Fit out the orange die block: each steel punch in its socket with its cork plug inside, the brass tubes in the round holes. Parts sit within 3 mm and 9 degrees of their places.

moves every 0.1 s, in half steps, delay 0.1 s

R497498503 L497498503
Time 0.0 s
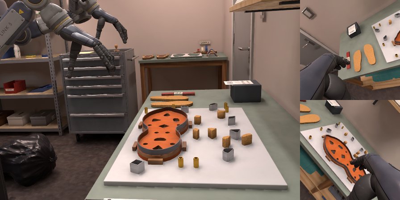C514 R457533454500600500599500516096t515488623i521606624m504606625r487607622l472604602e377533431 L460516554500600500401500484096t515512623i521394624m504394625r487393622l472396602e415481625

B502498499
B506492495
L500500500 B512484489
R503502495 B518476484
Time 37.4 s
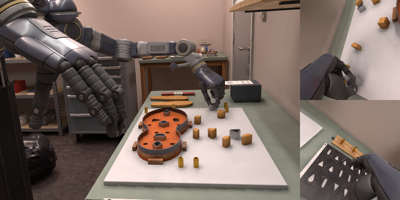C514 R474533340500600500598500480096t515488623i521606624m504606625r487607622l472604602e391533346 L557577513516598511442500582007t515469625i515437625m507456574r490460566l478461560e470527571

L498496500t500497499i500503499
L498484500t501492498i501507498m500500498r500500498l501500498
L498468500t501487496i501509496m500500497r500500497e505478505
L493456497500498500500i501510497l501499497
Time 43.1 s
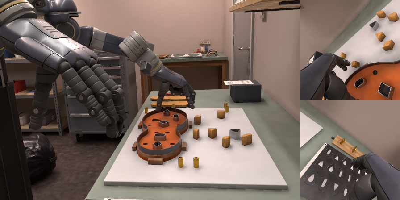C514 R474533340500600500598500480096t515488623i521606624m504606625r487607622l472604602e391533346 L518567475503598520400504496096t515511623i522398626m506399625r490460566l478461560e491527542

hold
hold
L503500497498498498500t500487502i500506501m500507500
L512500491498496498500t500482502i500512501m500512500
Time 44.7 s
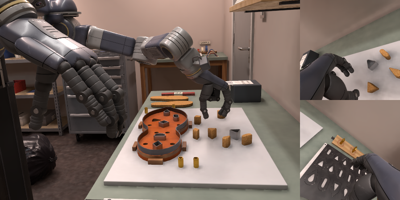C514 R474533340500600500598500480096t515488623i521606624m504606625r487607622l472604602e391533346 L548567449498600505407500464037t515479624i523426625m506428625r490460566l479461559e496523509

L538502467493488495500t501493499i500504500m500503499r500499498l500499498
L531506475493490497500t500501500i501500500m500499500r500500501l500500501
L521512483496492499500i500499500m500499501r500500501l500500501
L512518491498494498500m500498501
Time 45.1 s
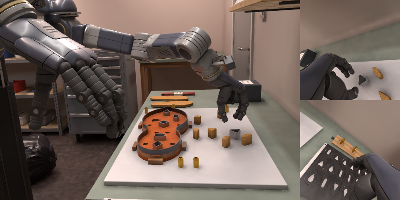C514 R474533340500600500598500480096t515488623i521606624m504606625r487607622l472604602e391533346 L556568442499600501411500455032t515476624i524429625m506429625r490460565l479461559e495520499

L506516499
L500514502
hold
hold
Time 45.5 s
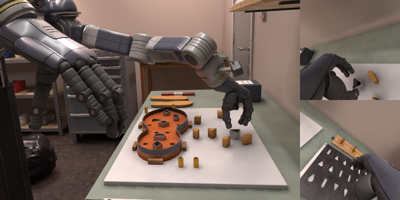C514 R474533340500600500598500480096t515488623i521606624m504606625r487607622l472604602e391533346 L557572441500600500412500453036t515479624i523428625m506428625r490460566l479461560e495522497

hold
L497510503500498500500
L497522503
L498522502500498500500
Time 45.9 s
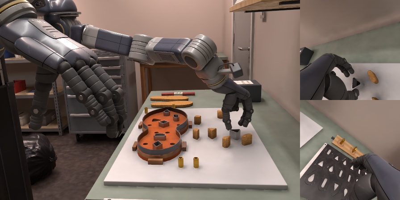C514 R474533340500600500598500480096t515488623i521606624m504606625r487607622l472604602e391533346 L557574441500600500412500453036t515479624i523428625m506428625r490460566l479461560e494523497

L498516502t500496500i500504500m500504500
L498510502t500495500i500505500m500505500
L498506502i500505500m500505500
Lt500496500i500505500m500505500
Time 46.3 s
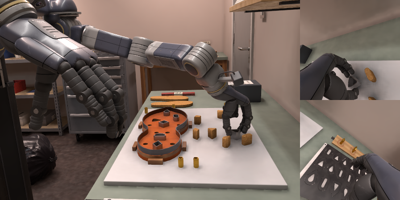C514 R474533340500600501598500480096t515488623i521606624m504606625r487607622l472604602e391533346 L557577441500600500412500452029t515475624i523431626m506432625r490460566l479461560e494524496

Lt500497500i500505500m500505500
Lt500497500i500505500m500505500
Lt500496500i500506500m500506500
L498494502t500499500i500501500m500501500
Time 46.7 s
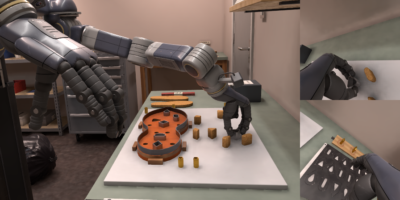C514 R474533340500600500598500480096t515488623i521606624m504606625r487607622l472604602e391533346 L557578441500600500412500452021t515473624i523436626m506437626r490460566l479461560e494524496

L498482502t501495499i500502499m500502499r500500499l500500499
L497466503t501490497i499503498m500503497r500500497l501500497
L493456506500506500500t501488497i499505498m500505497
L486456511500516500500r500500497e512486534
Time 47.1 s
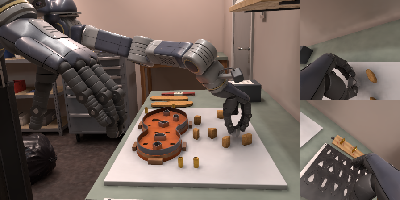C514 R474533340500600501598500480096t515488623i521606624m504606625r487607622l472604602e391533346 L557573441500600500412500453019t515471624i524437625m506437625r490460565l479461558e495522498

L476468520498534500500i499506498m500506498r500500497l501500497e515498566
L463482527500550500500e510514592
L452492533500564500500r500500497e503520606
L447496537500572500500t500489497i499506499r500500497l500500498
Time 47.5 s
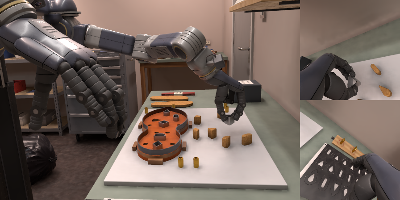C514 R474533340500600501598500480096t515488623i521606624m504606625r487607622l472604602e391533346 L551567445501600500402501481018t515471624i524438625m507438625r490460561l479461555e497524517

L445498537498576502500
L445500537498576502500r500499497l500499498e476518602
L445498537500576500500e470512595
L445500537500576500500e466512586
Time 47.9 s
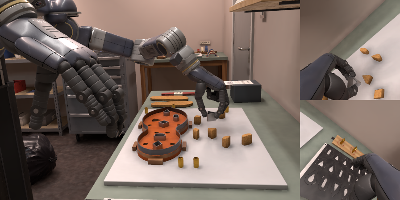C514 R474533340500600501598500480096t515488623i521606624m504606625r487607622l472604602e391533346 L539567453500600500407500538018t515471624i524438625m507438625r490460558l479460553e491528541

L445500537500576502500r500499499l500499499e465510573
L445498537500576502500e465506565
L445498537498576500500
L447500537498576502500t501489497r499499499l500499499
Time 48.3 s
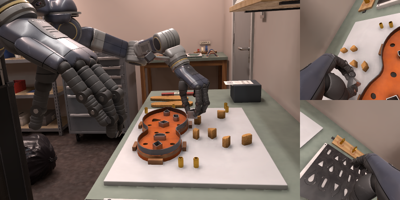C514 R474533340500600501598500480096t515488623i521606624m504606625r487607622l472604602e391533346 L527567461501600501443500582018t515471624i524438626m507438625r490459557l479459552e483530555

L447498537500578502500
L447498537500578502500
L445500537500576502500e492504508
L447500537500576502500e498498502
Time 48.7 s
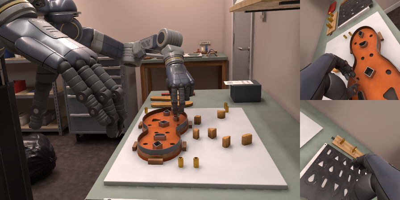C514 R474533340500600500598500480096t515488623i521606624m504606625r487607622l472604602e391533346 L515567468501600500499500600018t515471624i524438626m507438625r490458556l478458551e479532560

L449500536500574502500e503498497
L452502533500568502500e507498494
L461508527500556502500e508498492
L470514521500544502500
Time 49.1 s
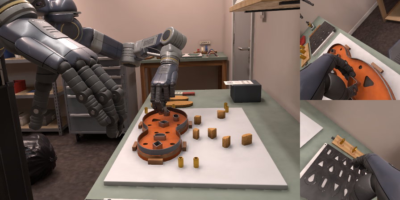C514 R474533340500600500598500480096t515488623i521606624m504606625r487607622l472604602e391533346 L504567476501600499549500587018t515471624i524438626m507438625r490458556l478458551e480531560

L480522513502524502500
L493526506
L498516502
L498504500500500500500
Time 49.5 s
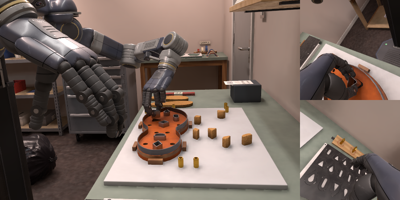C514 R474533340500600500598500480096t515488623i521606624m504606625r487607622l472604602e391533346 L501572478500600500562500578018t515471624i524438626m507438625r490458556l478458551e479533559

hold
hold
L498498502500498502500
L500498502499494504500
L500500502
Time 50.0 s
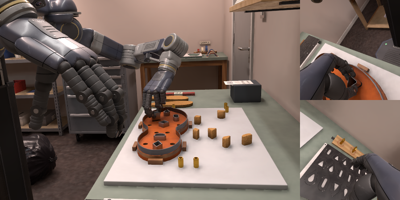C514 R474533340500600500598500480096t515488623i521606624m504606625r487607622l472604602e391533346 L501572478499600500561501579018t515471624i524438626m507438625r490458556l478458551e479534559

L498502502
L498504500
L498506500
L498508500
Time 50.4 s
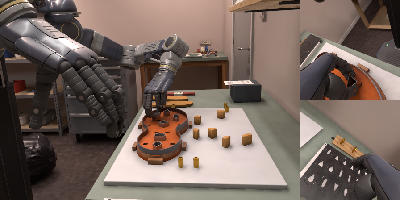C514 R474533340500600500598500480096t515488623i521606624m504606625r487607622l472604602e391533346 L501573477498600500560502580018t515471624i524438626m507438625r490458556l478458551e479534559

L498508502
hold
hold
hold
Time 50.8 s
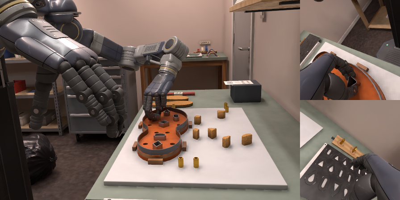C514 R474533340500600500598500480096t515488623i521606624m504606625r487607622l472604602e391533346 L501574477498600500560502580018t515471624i524438626m507438625r490458556l478458551e478535559

L498500500t502489497i499506498m499505499r500499499
L498502502t502492498i499505498m500503499
L498502502t500497500i500502500m500501500r500499500
Lt500501500i500499500m501499500r500501500
Lt499502500i500497500m500498500
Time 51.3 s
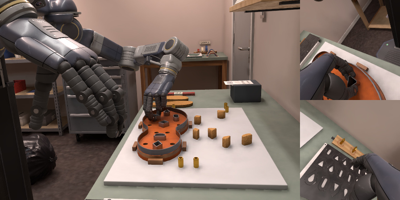C514 R474533340500600500598500480096t515488623i521606624m504606625r487607622l472604602e391533346 L501575478498600500560502580019t515472624i524438626m506437625r490457556l478458551e478535559

Lt500503500i500496500m500497500
Lt500504500i500495500m500496500
Lt500505500i500493500m500493500r500502503l500502504
Lt500503500i500495500r500501506l500501503
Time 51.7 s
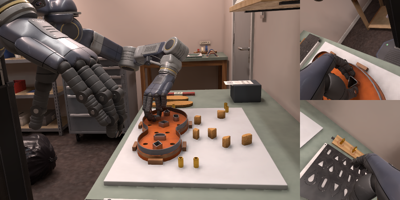C514 R474533340500600500598500480096t515488623i521606624m504606625r487607622l472604602e391533346 L501575478498600500560502580027t515475624i524433626m506434626r490458556l478458551e478535559

Lm500497500r500501505l501502506
hold
Lr500499504l500500503
Ll500500502
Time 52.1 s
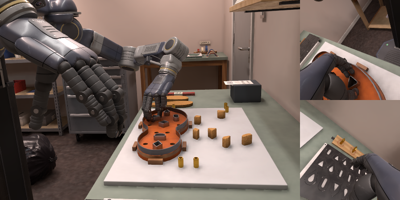C514 R474533340500600500598500480096t515488623i521606624m504606625r487607622l472604602e391533346 L501575478498600500560502580033t515477624i524429626m506429626r490460562l479461557e478535559

L498496500l500500502
L498482500r500500502
L500470500500498500500e509480502
L507468496500486500500r500501501
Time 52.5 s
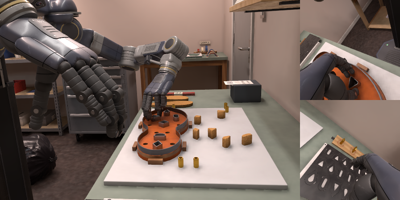C514 R474533340500600500598500480096t515488623i521606624m504606625r487607622l472604602e391533346 L501572477498600500560502580033t515477624i524429626m506429626r490459565l478461559e479533559

L514474489500470500500t500497500i500503500m500502500
L524484480500452500500t500496499i499503499m500503499
L531492473500440498500t500498500i500502500m500502500
L536496469500432498500t500497499i500502499m500502499e494500508
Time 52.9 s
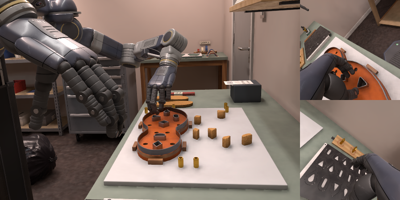C514 R474533340500600500598500480096t515488623i521606624m504606625r487607622l472604602e391533346 L506568474498600500535501594028t515475624i524432625m506432625r490460566l478461559e478533560

L538498469500428500500t500500501i500500501m500500501e499494506
L538500469500426500500t500498500i500501500m500502500
L538500467500426498500t501494499i499503500m500503499r500500498l501500498
L538498467500426498500t500501500i500499500m500499500r500500501l501500501
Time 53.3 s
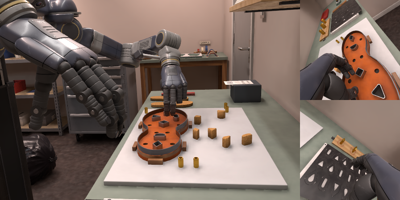C514 R474533340500600500598500480096t515488623i521606624m504606625r487607622l472604602e391533346 L516567465499600499474501597024t515472624i524433625m506434625r490460566l478461559e479532560

L538498467502426500500i500499500m500498500r500500501
L538500467502428500500r500500501
L538500467500426498500
L540500467500426498500e537496434
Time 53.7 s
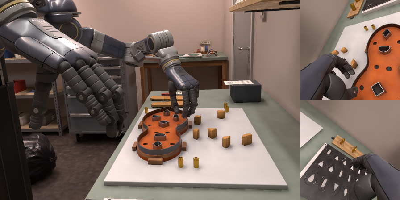C514 R474533340500600500598500480096t515488623i521606624m504606625r487607622l472604602e391533346 L524567459499600499432500573027t515474624i524432625m506432625r490460566l479461560e485531551

L540500467502426498500e540490421
L538500467502426500500e536492412
L538498467500426500500e530492405
L536500469500430500500e523490403
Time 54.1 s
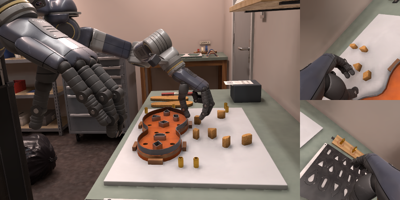C514 R474533340500600500598500480096t515488623i521606624m504606625r487607622l472604602e391533346 L533567451500600499403500526028t515475624i524432625m506432625r490460566l479461560e493529533

L533502472502436500500e516490406
L526506478502446500500e510488418
L521510483500456498500
L512516491500474498500
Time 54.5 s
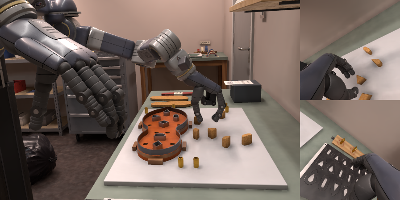C514 R474533340500600500598500480096t515488623i521606624m504606625r487607622l472604602e391533346 L540569445500600500402500480028t515475624i524432625m506432625r490460566l479461560e496527515

L504520499500490500500
L500514502
hold
hold
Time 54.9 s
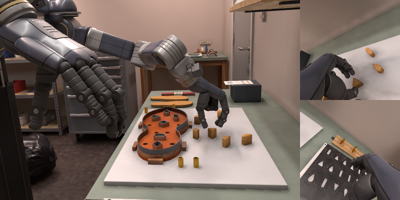C514 R474533340500600500598500480096t515488623i521606624m504606625r487607622l472604602e391533346 L541572444500600500404500472028t515475624i524432625m506432625r490460566l479461560e495528513

hold
L497506503500498500500
L497514503
L498516502
L498512502t500496500i500504500m500504500
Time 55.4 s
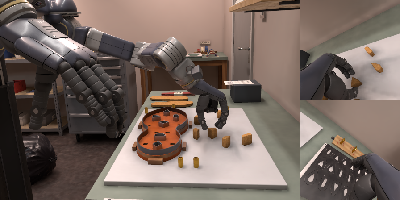C514 R474533340500600500598500480096t515488623i521606624m504606625r487607622l472604602e391533346 L541574444500600500404500471028t515475624i524432625m506432625r490460566l479461560e495530512

L498508502t500495500i500505500m500505500
Lt500495500i500505500
L498500502t500496500i500505500m500505500
Lt500496500i500505500m500505500
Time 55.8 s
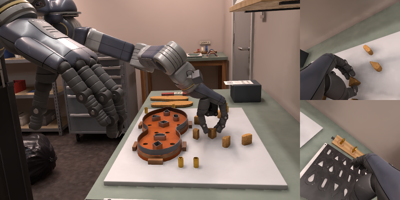C514 R474533340500600500598500480096t515488623i521606624m504606625r487607622l472604602e391533346 L541576444500600500404500471018t515470624i524437625m506436625r490460566l479461560e494530512

Li500505500m500505500
Lt500496500i500505500m500505500
L498496502t500501500i500506500m500499500
L498482502i500506500m500499500
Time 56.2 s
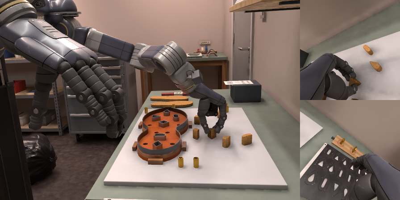C514 R474533340500600500598500480096t515488623i521606624m504606625r487607622l472604602e391533346 L541576444500600500404500471012t515468625i524441626m506441626r490460566l479461560e494530512

L498466502i500508499
L495456505500506500500t501494499i499502499m500504499
L490456508500516500500t501489497i499503498m500506498r500500498l500500498e507480523
L480468519500534500500t501485496i498502498m499508497r500500497e505488550
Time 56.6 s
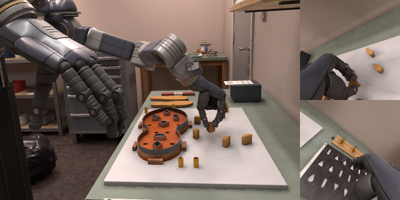C514 R474533340500600501598500480096t515488623i521606624m504606625r487607622l472604602e391533346 L541568444500600500403500475011t515469625i524446626m506440626r490460566l479461560e496527515

L472482529500550500500t501488497m499506497l500500497e496504575
L465492535500564500500t500491498m500506498r500500497e488512591
L459496536500572500500t500493498r500500497l501500498e479514599
L457498536498576500500t500491498i499505498r500500497l501499498e471514599
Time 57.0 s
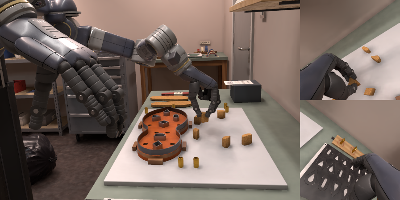C514 R474533340500600501598500480096t515488623i521606624m504606625r487607622l472604602e391533346 L534565450500600501401500516009t515467624i524445625m506441626r490460563l479460557e493528534

L457498536498576502500t500490497m500507497r500500497l501499498e465510592
L457500538500576502500t501488497i499506498r500500497l500500498e463506582
L457500538500576500500i499505498l500500498e463504572
L459500538500576500500r500499497l500500498
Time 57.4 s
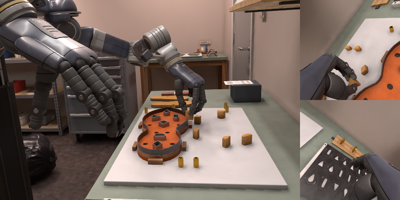C514 R474533340500600501598500480096t515488623i521606624m504606625r487607622l472604602e391533346 L525565458500600500426500568009t515467624i524446625m506441626r490460559l479460554e485530552

L459498538500576500500l500499498
L459498538500576502500
L459500536500578502500
L459500538500578502500r499499499l500499499
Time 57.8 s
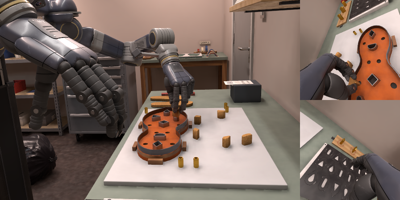C514 R474533340500600501598500480096t515488623i521606624m504606625r487607622l472604602e391533346 L516565466500600501476500597008t515467625i524446625m506441626r490459557l479459552e479531560

L457500538500576502500e498500502
L459500536500574500500e503498497
L462502533500568500500r500498499e508496492
L467504528500558502500e512494489
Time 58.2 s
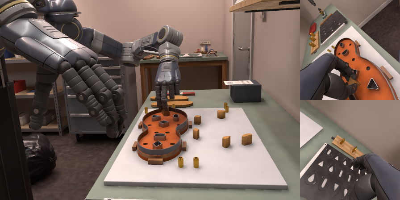C514 R474533340500600500598500480096t515488623i521606624m504606625r487607622l472604602e391533346 L507565473501600500532500595008t515467625i524446625m506441626r490458556l478458551e479531561

L475506524502548502500
L482508518502534500500t500490497i499503499
L488508511500522500500t500492497i499502499m499506497
L493504506
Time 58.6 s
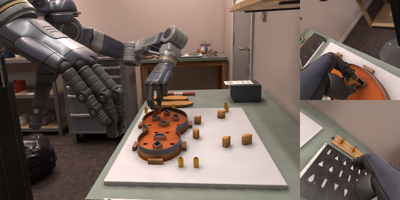C514 R474533340500600500598500480096t515488623i521606624m504606625r487607622l472604602e391533346 L502566478501600500560500580009t515467625i524445625m506441626r490457556l478458551e480531559

L497500503500502502500r500500501
L498500502t500492498
hold
Lt500490497i499504499m500506497
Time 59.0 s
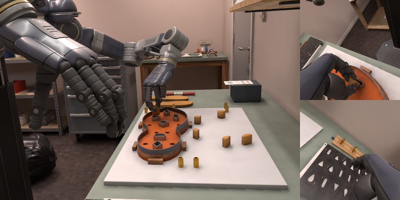C514 R474533340500600500598500480096t515488623i521606624m504606625r487607622l472604602e391533346 L501567478500600500562500578009t515467624i524445625m505441625r490457556l478458551e480531559

L497498503496492501500t501484495i499507498m500509496l500501501
L497500505490486502500t501480493i498508497m500511495
L497500505492490502500i498508497
L497502503i497509497r500500499l500499499
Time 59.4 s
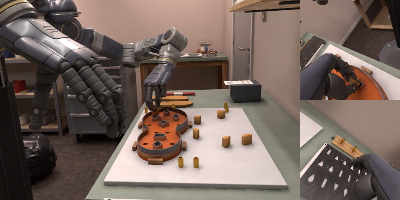C514 R474533340500600500598500480096t515488623i521606624m504606625r487607622l472604602e391533346 L501567478499600496557504582007t515465624i524445625m505442625r490457557l478459552e477534561

L498504500m500511495
L498506500
L498508500
L498508502
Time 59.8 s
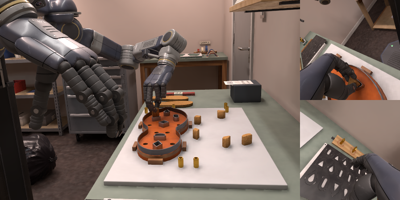C514 R474533340500600500598500480096t515488623i521606624m504606625r487607622l472604602e391533346 L501568478498600495557505582007t514465624i524445626m506441625r490457556l478458551e477534561

L498508502
L498510502t502480492i498511495m500513493
L498510502t502477491i497512495m500514493
L498510502t503475489i497513494m500515492
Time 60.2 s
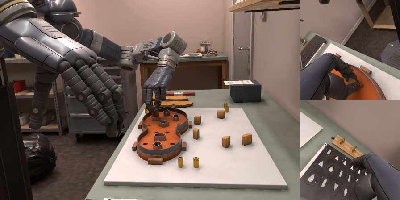C514 R474533340500600500598500480096t515488623i521606624m504606625r487607622l472604602e391533346 L501569478499600495557505582006t514465624i524446625m506441625r490457556l478458551e477535561

L498508502
L498508502
hold
hold
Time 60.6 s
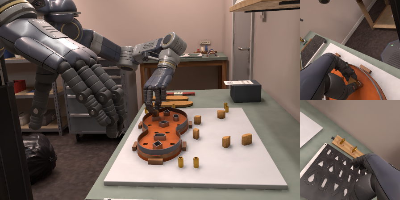C514 R474533340500600500598500480096t515488623i521606624m504606625r487607622l472604602e391533346 L501570478499600495557505582006t515464623i525446625m507441625r490457556l478458551e476535561

L497510503
L497516503
L498518502e498500500
L498520502
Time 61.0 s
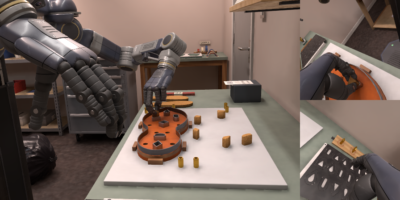C514 R474533340500600501598500480096t515488623i521606624m504606625r487607622l472604602e391533346 L501571478499600495557505582006t515464623i525446625m507441625r490457556l478458551e476535561

L497518503
L497516503t502481493i497509496m499512494
L497508503t500493498i499503499m500504498
L497500503t500501500i500499500m500499500
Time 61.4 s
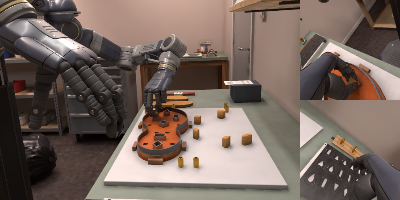C514 R474533340500600500598500480096t515488623i521606624m504606625r487607622l472604602e391533346 L501572478499600495557505582006t515465623i525446625m507442624r490457556l478458551e476536561

L497498503t500502500i500498500m500497500
L497496503t500503500i500497500m500496500
L497494503t500503500i500496500m500496500
L498492502502500502500t500507500i501489500m500493500r500502504l501502502
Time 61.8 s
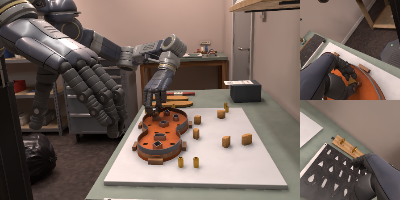C514 R474533340500600500598500480096t515488623i521606624m504606625r487607622l472604602e391533346 L501571478499600495557505582013t515468624i526443625m507438625r490457556l478458551e476535561

L500480500504500501500i499490500r500501504l501503504
L500470498507500503500t500503500i498493500m500497500r500502507l500502504
L497472495507500503500i498498500l500501503
L493480489507500503500r500500504
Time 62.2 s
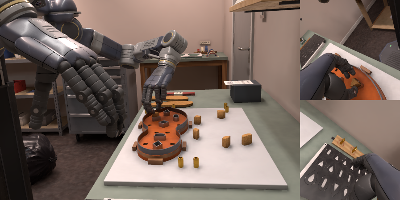C514 R474533340500600500598500480096t515488623i521606624m504606625r487607622l472604602e391533346 L501567478497600499557502582026t514474624i524433625m507432625r490459561l478461555e479532559

L490490482504500501500t501500501r500500502l501500502
L489498478502500502500r500500502
L490506484r500500502l501500502e510496490
L495514495r500500502l500500502
